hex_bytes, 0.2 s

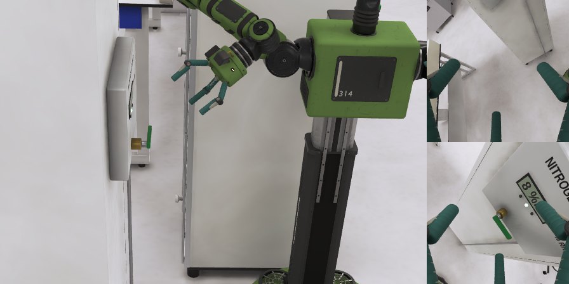R -27 781 1435, -75 55 -36, -61 -79 6, 102. L 506 673 1398, -85 51 -9, 0 17 99, 102. Camera 2052, 2 53 85, 100 -4 0

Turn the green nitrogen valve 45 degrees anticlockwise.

79174E8EB6B86DA79C001800800800800800800000
